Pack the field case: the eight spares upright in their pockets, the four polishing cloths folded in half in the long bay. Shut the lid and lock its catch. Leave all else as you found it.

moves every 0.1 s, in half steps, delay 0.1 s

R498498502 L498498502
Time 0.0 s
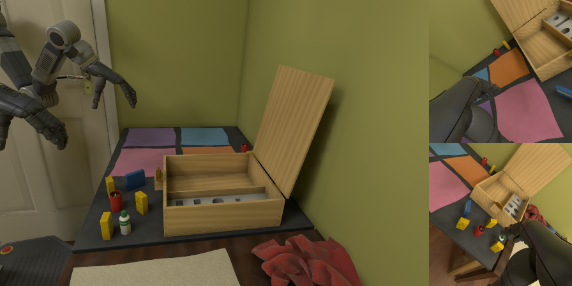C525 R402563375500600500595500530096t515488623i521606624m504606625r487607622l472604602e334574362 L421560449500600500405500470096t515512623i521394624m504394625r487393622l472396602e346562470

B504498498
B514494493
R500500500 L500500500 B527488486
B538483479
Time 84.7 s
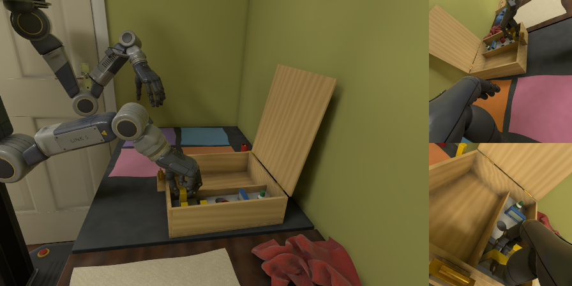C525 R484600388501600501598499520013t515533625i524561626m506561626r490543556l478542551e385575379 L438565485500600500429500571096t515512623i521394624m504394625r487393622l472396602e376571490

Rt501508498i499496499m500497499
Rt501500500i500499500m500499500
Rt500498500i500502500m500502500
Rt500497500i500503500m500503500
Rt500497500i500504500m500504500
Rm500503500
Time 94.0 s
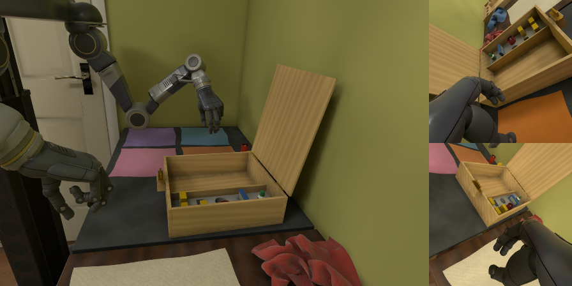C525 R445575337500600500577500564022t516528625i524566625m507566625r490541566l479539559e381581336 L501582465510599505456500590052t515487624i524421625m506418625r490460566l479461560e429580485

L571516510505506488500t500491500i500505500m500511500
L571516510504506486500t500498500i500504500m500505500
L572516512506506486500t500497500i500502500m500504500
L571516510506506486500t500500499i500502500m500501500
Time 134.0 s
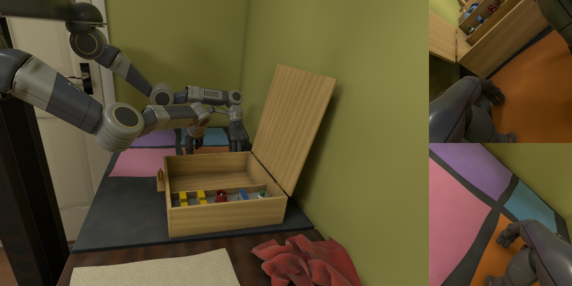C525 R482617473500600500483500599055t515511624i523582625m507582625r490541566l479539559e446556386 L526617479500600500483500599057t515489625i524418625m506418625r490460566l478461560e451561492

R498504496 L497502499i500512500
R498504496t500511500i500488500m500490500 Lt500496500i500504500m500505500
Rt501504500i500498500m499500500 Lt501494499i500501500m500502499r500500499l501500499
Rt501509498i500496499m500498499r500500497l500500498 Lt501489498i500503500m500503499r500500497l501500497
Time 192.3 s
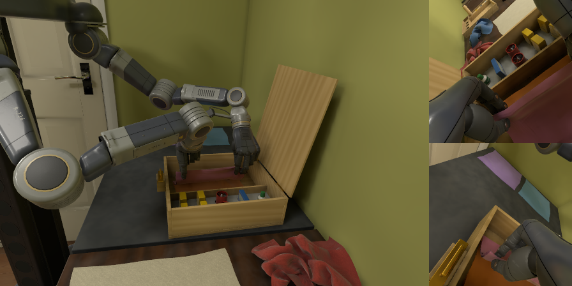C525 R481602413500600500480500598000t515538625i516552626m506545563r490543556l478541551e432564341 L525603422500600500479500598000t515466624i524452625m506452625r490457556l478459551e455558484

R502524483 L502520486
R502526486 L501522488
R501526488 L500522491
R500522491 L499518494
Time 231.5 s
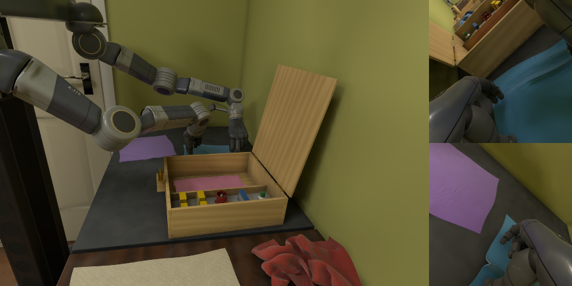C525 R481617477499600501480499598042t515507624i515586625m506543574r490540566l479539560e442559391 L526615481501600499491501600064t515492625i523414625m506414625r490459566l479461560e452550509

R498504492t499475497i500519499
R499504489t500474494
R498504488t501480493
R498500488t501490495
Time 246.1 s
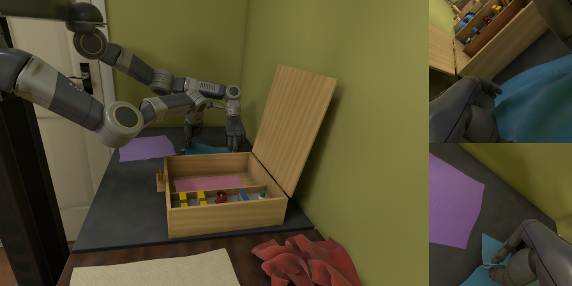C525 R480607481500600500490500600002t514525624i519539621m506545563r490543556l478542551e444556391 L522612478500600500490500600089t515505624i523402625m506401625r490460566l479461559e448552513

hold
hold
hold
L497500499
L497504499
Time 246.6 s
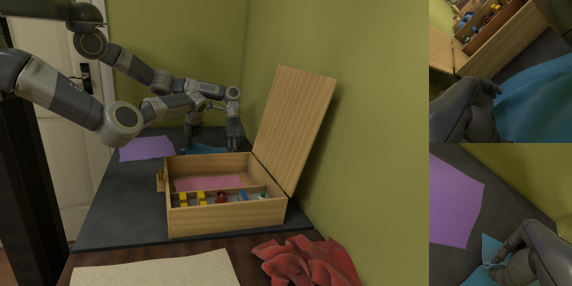C525 R480607481500600500490500600002t514525624i519539621m506545563r490543556l478542551e444556391 L522612478500600500490500600089t515505624i523402625m506402625r490460566l479461559e448552513

L496510497
L496512497
L497514499
L499512498
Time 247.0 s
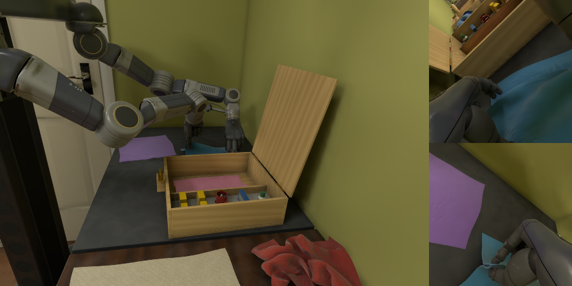C525 R480607481500600500490500600002t514525624i519539621m506545563r490543556l478542551e444556391 L522615478500600500490500600089t515505624i523402625m506402625r490460566l479461559e448553512

L499510498
L497506499
hold
L497504499m500499500
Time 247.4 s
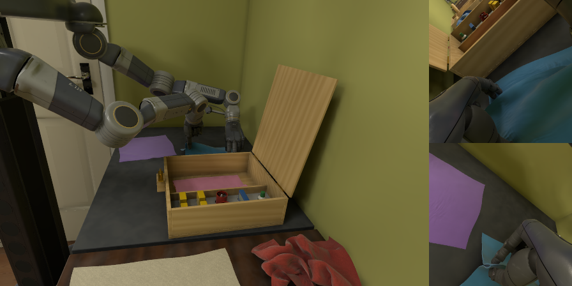C525 R480607481500600500490500600002t514525624i519539621m506545563r490543556l478542551e444556391 L522617478500600500490500600089t515505624i523402625m506402625r490460566l479461559e448554511

Lm500499500
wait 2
Lt500494500i500505500m499505500
Li500506500m500506500
Lt500494500i500506500
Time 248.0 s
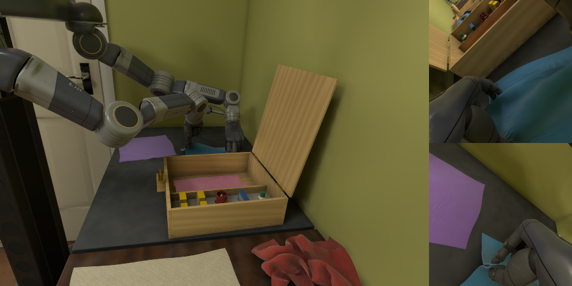C525 R480607481500600500490500600002t514525624i519539621m506545563r490543556l478542551e444556391 L522617478500600499490501600085t515503624i523404625m507402625r490460566l479461559e448554511

Lt500494500i500506500m500506501
Lt500493500i500506500
Lt500493500i500506500
L496504502t500493500i500506500
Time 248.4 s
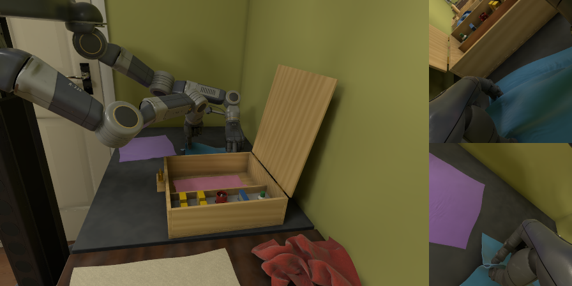C525 R480607481500600500490500600002t514525624i519539621m506545563r490543556l478542551e444556391 L522617477500600499490501600074t515497624i523412625m507403625r490460566l479461559e448554511

Lt500494500i500506500
Lt500494500i500506500
Lt500494500i500505500m500501500
Lt500494500i500505500
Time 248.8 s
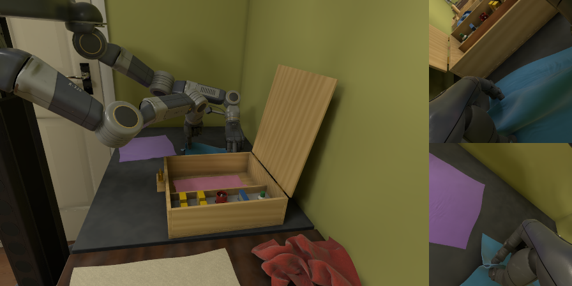C525 R480607481500600500490500600002t514525624i519539621m506545563r490543556l478542551e444556391 L522617477500600499490501600067t515492624i523418625m507403625r490460566l479461559e448554511

Lt500494500i500505500
hold
Li500505500
Lt500495500
hold
Lt500495500i500501500
Lt500494500i500503500m499504500
L496504502502500499500t501485498i499508499m499509500r500500498l500500498
Lt501475496i499513499m499514500r500500497
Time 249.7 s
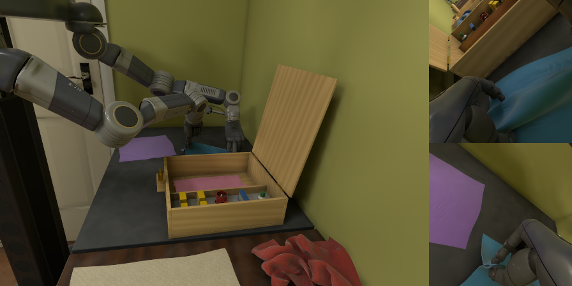C525 R480607481500600500490500600002t514525624i519539621m506545563r490543556l478542551e444556391 L522617477500600500490500599062t515488624i524419625m507403625r490460566l479461559e448554511

Lt502474495i499515498m500514499l501500497
Lt501481496i499514498m500514499r500500497
Lt501487497i499513498m500514499r500500497l501499498
Lt500491498i500510499m500512499l500500498
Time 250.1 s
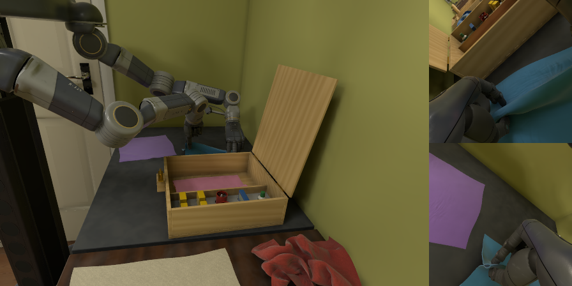C525 R480607481500600500490500600002t514525624i519539621m506545563r490543556l478542551e444556391 L522617477501600499490501600022t517462620i523433624m506416624r490460563l479461557e448554511

Lt500493498i500508499m500512499r500500497l500500498
Lt500494498i500507498m500510498l500500498
Lt501493498i499508498m500508499r500499497l500499498
Lt501492498i499509498m500506499l500499498
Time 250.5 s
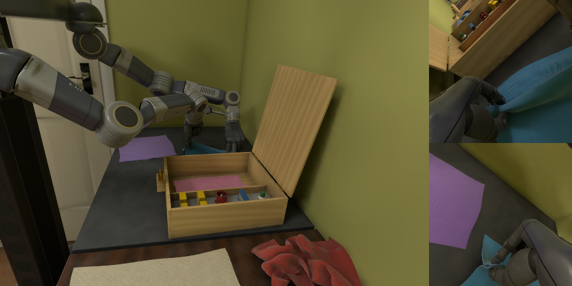C525 R480607481500600500490500600002t514525624i519539621m506545563r490543556l478542551e444556391 L522617477501600500490500600006t517455619i523441623m506428623r490460560l479460554e448554511

Lm500504500r500499498l500499498
L496502500t501490496i499511497m500504499
Lt501489496i498512497m500504500r499499499l500499499
Li498513496m500503499
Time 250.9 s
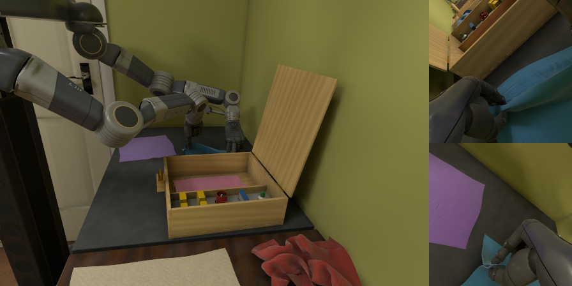C525 R480607481500600500490500600002t514525624i519539621m506545563r490543556l478542551e444556391 L522617477501600500490500599002t517454620i523441625m506435622r490459557l478459551e448554511

Lt501488495m500503499r499499499
Lt501487494i498514495m500503499r500499499
hold
Lr500499499
Lt501486494
Lm500503499
R496494497 L496500500i498515495
R493488495500502500500 L496490500
R492478493500504500500 L497476499500502500500t501485494
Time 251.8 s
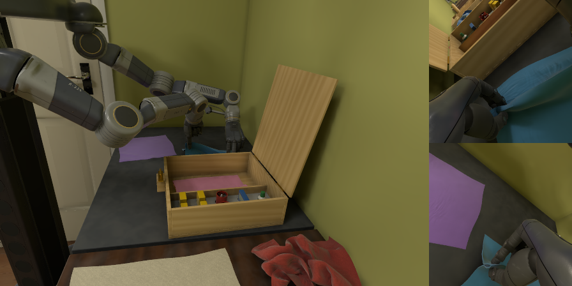C525 R480607481500600500490500600002t514525624i519539621m506545563r490543556l478542551e444556391 L522617478501600500490500599000t517454621i523441625m506437622r490457556l478458551e448554511

R490468489500504500500t502515496 L500462500500504500500
R489462488 L499454498500504500500i497515494m499504499
R491462487 L496454497t501484493i497516494
R492462489 L496454497500502500500
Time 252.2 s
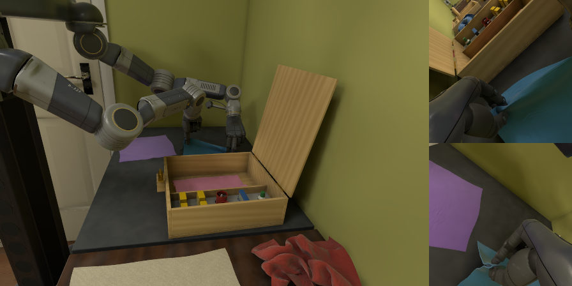C525 R479601480500600500493500600002t514525624i519539621m506545563r490543556l478542551e444557388 L522610478500600500492500600000t517454621i524441626m506437622r490457556l478458551e448552513

R491462487500498500500 L495454498i497517494e503482514
R492462484 L494454497m500505499
R492462481500498500500 L493454495500498500500
R492464477500496500500 L494454492t501483492m500505498
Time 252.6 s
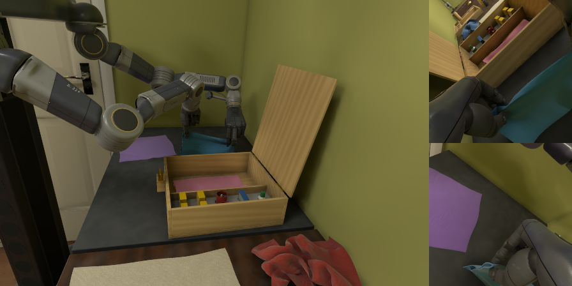C525 R477593477500600500492500600002t514525624i519539621m506545563r490543556l478542551e446556385 L522600477500600500493500600000t517454622i525441626m506438623r490457556l478458551e448549516

R491468475500496500500 L492458489500498500500i496517494
R492470472500496500500e509490479 L492458484500496500500
R492470472500494500500 L491458482500494500500
R494472471 L492460480500494500500t501482492i497518493
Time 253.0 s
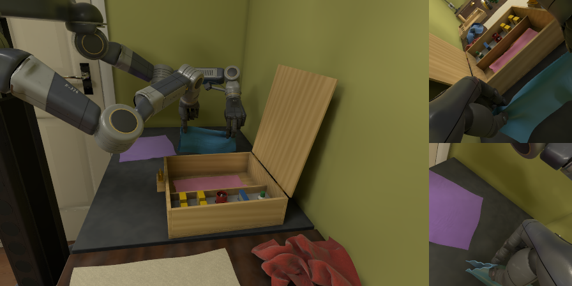C525 R476585472500600500489500599002t514525624i519539621m506545563r490543556l478542551e447555381 L520591475500600500491500600000t517455622i524441627m506439623r490457556l478458551e447547519

R492472472500496500500 L491462475500494500500
R493472470500494500500 L491462473500494500500
R493472470 L491462475500494500500m500505498
R495474473498496501500 L491466478500496500500m500506498e506486503
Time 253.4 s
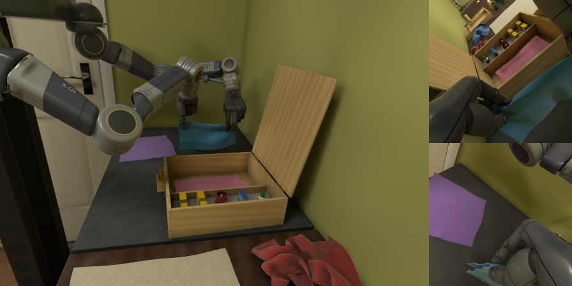C525 R475579466500600500485500599002t514525624i519539621m506545563r490543556l478542551e448554377 L519582471501600500486500599000t517454622i526442627m506438623r490457556l478458551e447546520

R494480480 L492474481500496500500
R496486488500498500500 L494484489
R497494495 Lt501481491
hold
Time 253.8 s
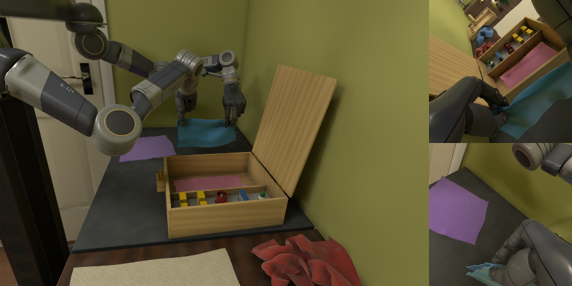C525 R475575462500600500483500599002t514525624i519539621m506545563r490543556l478542551e449553374 L518577467501600500483500599000t517455622i526442627m506438623r490457556l478458551e447544521

L499498498
hold
hold
hold
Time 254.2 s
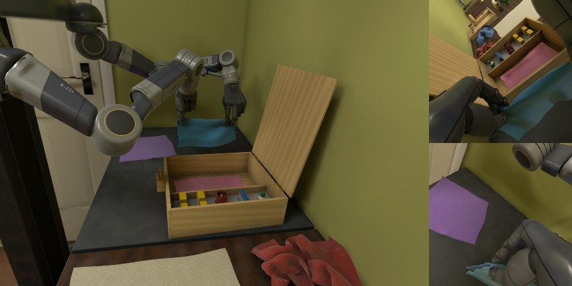C525 R475575462500600500483500599002t514525624i519539621m506545563r490543556l478542551e449553374 L518577467501600500483500599000t517455622i526442627m506438623r490457556l478458551e448544520

hold
hold
hold
hold
hold
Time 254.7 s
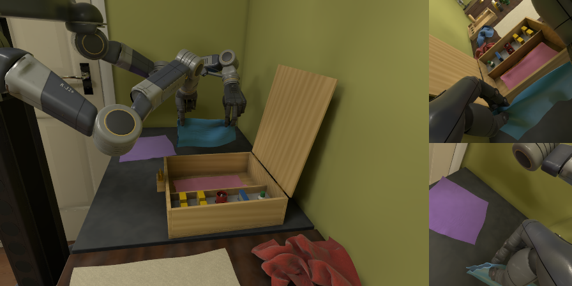C525 R475575462500600500483500599002t514525624i519539621m506545563r490543556l478542551e449553374 L518577467501600500483500599000t517455622i526442627m506438623r490457556l478458551e448544520

hold
R495494487 L496492488500498500500
R495488473500498500500 L494486476
R494484458500496500500 L493482461500496500500
R493482447500494500500 L495480451500496500500
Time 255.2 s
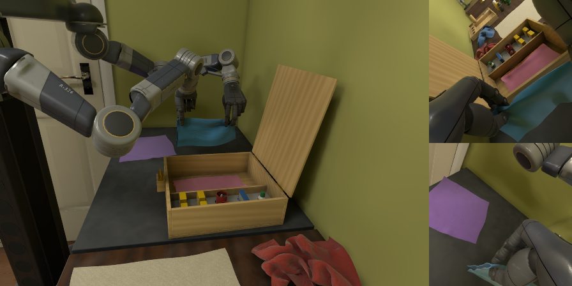C525 R474574459500600500482500598002t514525624i519539621m506545563r490543556l478542551e448554373 L518576465500600500482500598000t517455622i526442627m506438623r490457556l478458551e448544520

R497484443 L499482446500496500500
R502488443 L505488445
R506494443 L508494446e525486474
R509498443 L510496445
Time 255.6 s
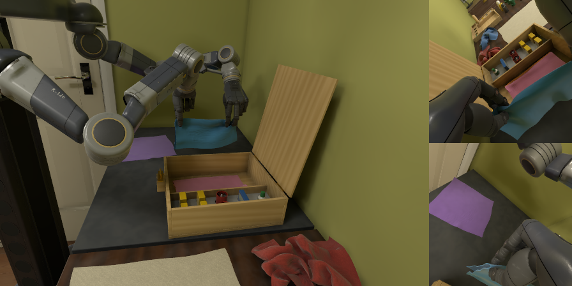C525 R474571448500600500480500598002t514525624i519539621m506545563r490543556l478542551e447555365 L518572454500600500479500598000t517455622i526442627m506438623r490457556l478458551e452543516

R509498443 L510498445
R509500443e490502464 L508500446
R510512450 L507512453
R505526459 L506526463
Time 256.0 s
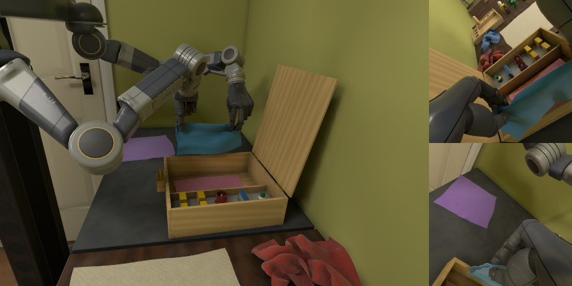C525 R477571435500600500480500598002t514525624i519539621m506545563r490543556l478542551e444557358 L520572442500600500479500598000t517455622i526442627m506438623r490457556l478458551e456541509

R502542478 L501542481
R497550499 L497550499
R496554514 L495552512
R494550519 L494548519
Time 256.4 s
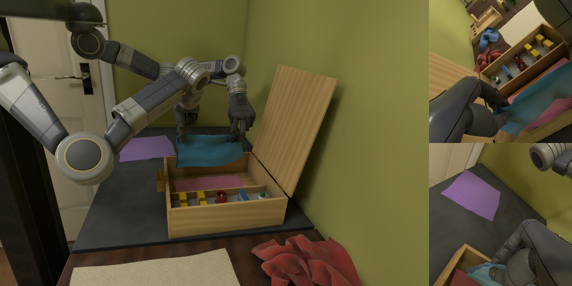C525 R478579430500600500480500598002t514525624i519539621m506545563r490543556l478542551e440561355 L521581437500600500479500598000t517455622i526442627m506438623r490457556l478458551e456545506

R493540517 L494536519e489514508
R494528514 L494524514e493506508
R496514509 L495512507
hold
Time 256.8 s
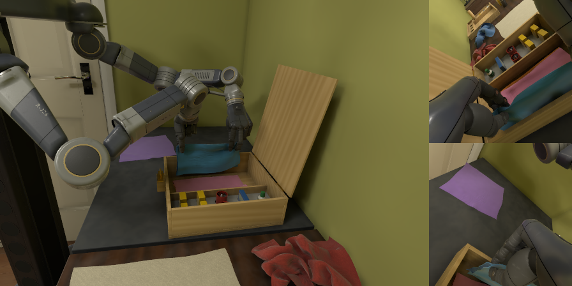C525 R477588434500600500480500598002t514525624i519539621m506545563r490543556l478542551e438565357 L521589441500600500479500598000t517455622i526442627m506438623r490457556l478458551e453549508

L499498498
hold
hold
L497498499
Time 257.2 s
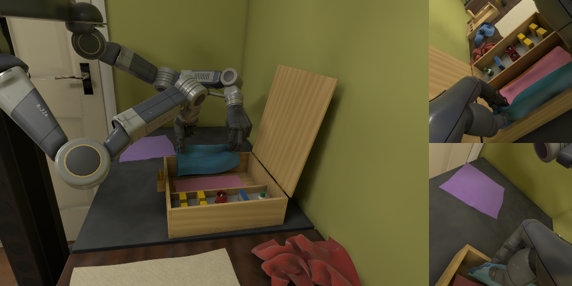C525 R477589434500600500480500598002t514525624i519539621m506545563r490543556l478542551e438565357 L521590441500600500479500598000t517455622i526442627m506438623r490457556l478458551e453549508

hold
hold
hold
hold
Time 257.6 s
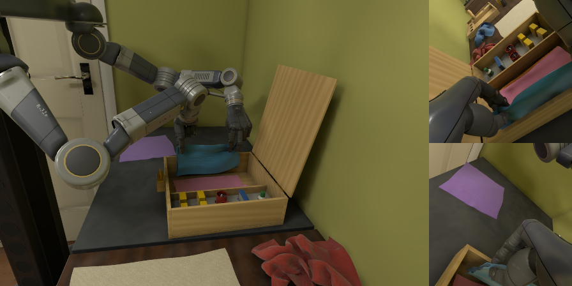C525 R477589434500600500480500598002t514525624i519539621m506545563r490543556l478542551e438565357 L520590441500600500479500598000t517455622i526442627m506438623r490457556l478458551e453549508

hold
hold
hold
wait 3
R498504496 L499504498
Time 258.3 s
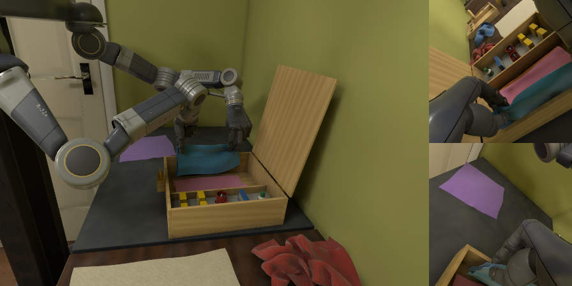C525 R477589434500600500480500598002t514525624i519539621m506545563r490543556l478542551e438565357 L520590441500600500479500598000t517455622i526442627m506438623r490457556l478458551e453549508

R498510492 L499510494
R500516487 L501514488
R501518481 L501516484
R503514476 L502514478
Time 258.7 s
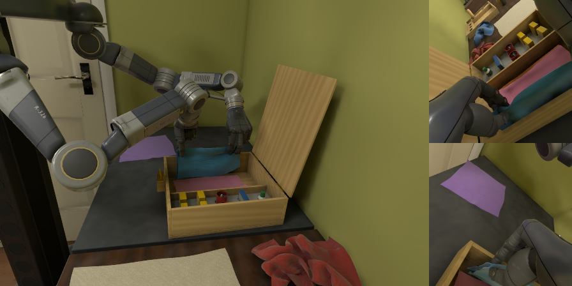C525 R477592432500600500480500598002t514525624i519539621m506545563r490543556l478542551e436566356 L521593440500600500479500598000t517455622i526442627m506438623r490457556l478458551e453550506

R504510473 L502510474
R504508473 L502506474
R504510473 L503508476
R502512474 L503510476
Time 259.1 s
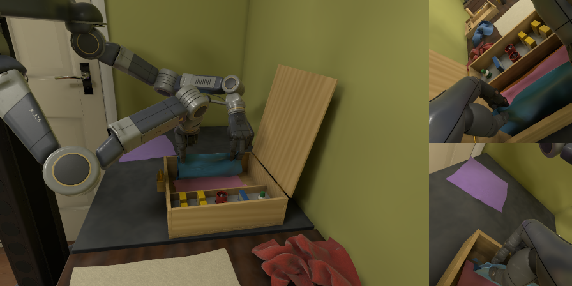C525 R479594427500600500480500598002t514525624i519539621m506545563r490543556l478542551e434567354 L522595434500600500479500598000t517455622i526442627m506438623r490457556l478458551e455550503

R502512474 L501512477
R503514476 L502514478
R502516478 L502514478
R502518478e493500488 L502516478
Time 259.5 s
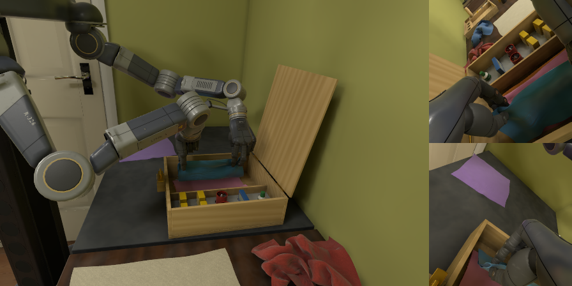C525 R480598421500600500480500598002t514525624i519539621m506545563r490543556l478542551e432569352 L523598429500600500479500598000t517455622i526442627m506438623r490457556l478458551e456550499

R502518478 L501516481
R502518478 L501516481
R501520481 L502518483
R501522481 L501520484
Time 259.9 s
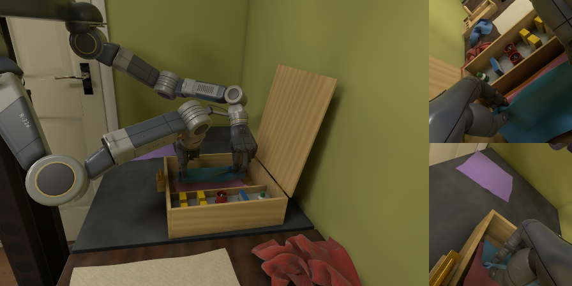C525 R481602417500600500480500598002t514525624i519539621m506545563r490543556l478542551e430570349 L524602425500600500479500598000t517455622i526442627m506438623r490457556l478458551e457551494

R501522481 L502520486
R501522484 L501522488
R501524488 L499522489
R500520491 L499518494
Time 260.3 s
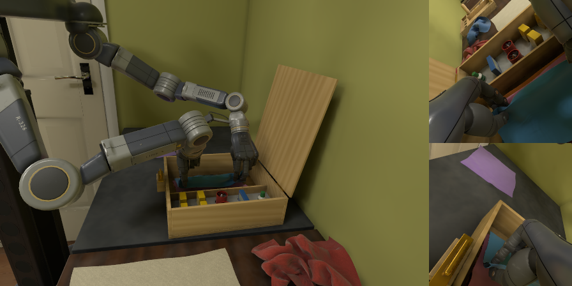C525 R481607413500600500480500598002t514525624i519539621m506545563r490543556l478542551e427571348 L525608422500600500479500598000t517455622i526442627m506438623r490457556l478458551e458552490

R499514494 L500512496
R498506496
L497500499
hold
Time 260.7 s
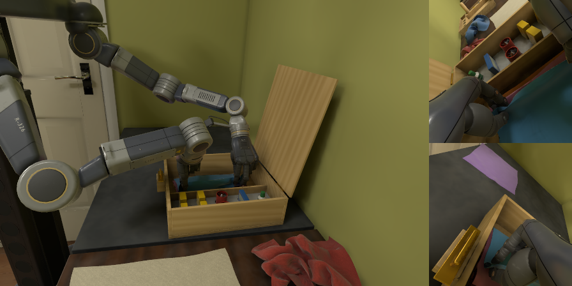C525 R482610412500600500480500598002t514525624i519539621m506545563r490543556l478542551e426572348 L525610421500600500479500598000t517455622i526442627m506438623r490457556l478458551e458553488

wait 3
R498498501 L498498501
hold
hold
R500498496 L498498496t501482491
R501498488t502512497i500500499m500500502r500499502l500499501 L500496491t500489495i495512495m500504499r500501502l500500501
R501494481t501508499i497514503m500499506r500499503l501499503 L502492486t498504500i497502498m500500501r500502506l501502505
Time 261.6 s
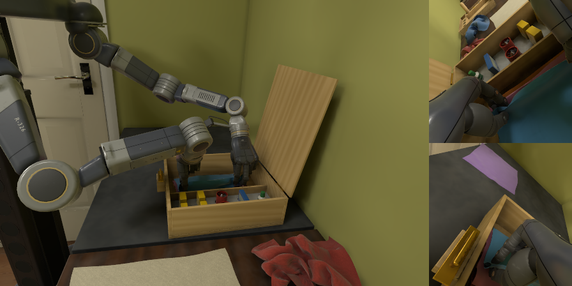C525 R482610412500600500480500598002t514525624i519539621m506545563r490543556l478542551e426572348 L525610421500600500479500598000t517455622i526442627m506438623r490457556l478458551e458553488

R500490479t501504500i496523504m500497509r500498508l501498507 L501486484t498515502i498495499m500498502
R501484481i497523503m500499508r500498507l500498505 L501480488t498517503i499493499m500497502l501502506
R502478486m500500503l500499502 L498478492t499515502r500500502l500501504e510484497
R500474491i499506500m500500502r500499503l500500502 L497476495t500506501i500497500m500499500r500500502l500501503
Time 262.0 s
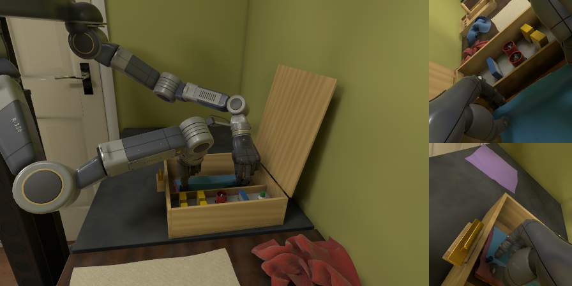C525 R483608408500600500480500598005t515530624i516559625m506542571r490541563l479540557e426571347 L526608418500600500479500598013t515466624i524439625m506437625r490459562l479460556e459551486

R499474494i500501500m500500502 L499476498t500501500r500500502l500500502
R500474496 L499476498r500500502
R498472496l500500501 L497474499r500500502
R497472499l500500501 L496476502r500500502
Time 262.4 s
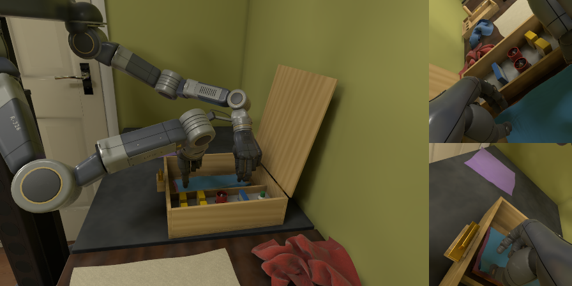C525 R483603406500600500480500598009t515529624i515565625m507543574r490540566l478540558e427570346 L526603417500600500479500598021t515471625i524436625m506436625r490459564l478461559e460549487

R498472501 L497476506
R499472503 L497476506
R499474503 L497476506
R496478502 L496482505
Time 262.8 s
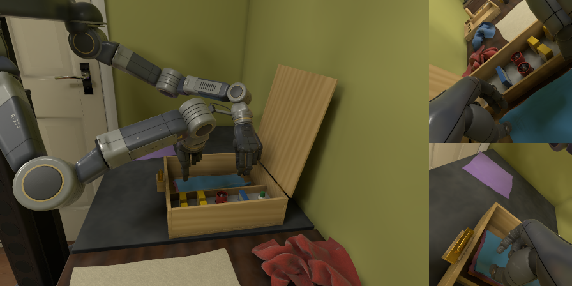C525 R483596406500600500480500598009t515529624i515565625m507543574r490540566l478540559e429568345 L526598418500600500479500598021t515471625i524436625m506436625r490460566l479461560e460547489

R496484502 L497486504
hold
hold
hold
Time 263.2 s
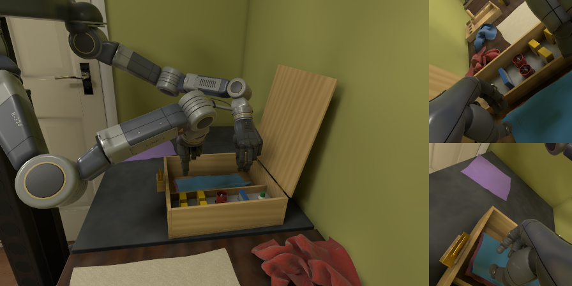C525 R483593406500600500480500598009t515529624i515565625m507543574r490540566l478540559e430567345 L526595418500600500479500598021t515471625i524436625m506436625r490459566l479461560e461546490

hold
R497498499 L497504506502500499500
L495512512
L492520520503500501500
L493524526
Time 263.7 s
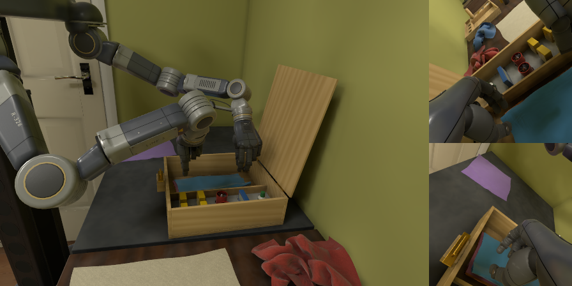C525 R483593406500600500480500598009t515529624i515565625m507543574r490540566l478540559e430567345 L525596420501600500479500598021t515471625i524436625m506436625r490459566l479461560e460547491

L493528526504500500500
L492532524
L495534516
L496534509e501506497
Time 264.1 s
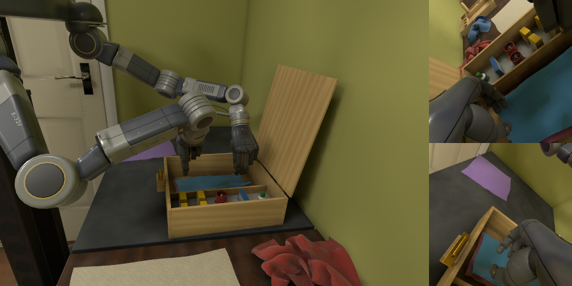C525 R483593406500600500480500598009t515529624i515565625m507543574r490540566l478540559e430567345 L524603425500600503479497598021t515471625i524436625m506436625r490459566l479461560e458550493

L496530505e501504497
L498520505e501504493
L496510502500500500500e503502492
Le503500494
